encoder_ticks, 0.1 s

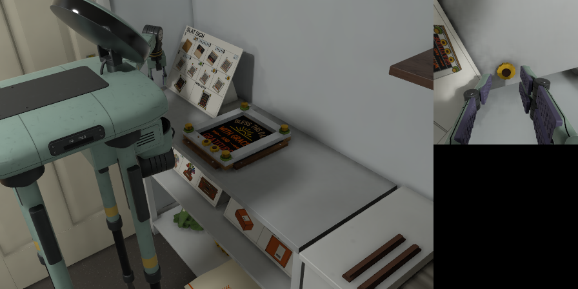R joints -82 102 85 43 91 93 148, 581 633 54, 7 18 -98, -94 33 0, 43. Torso joints 569. Base. Camera -186 -972 848, 46 70 -55, 81 -58 -5
1116,3210,3014,2533,3087,3103,3736,43,569,0,0,2048

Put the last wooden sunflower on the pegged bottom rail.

1120,3206,3017,2523,3093,3090,3749,43,569,0,0,2048
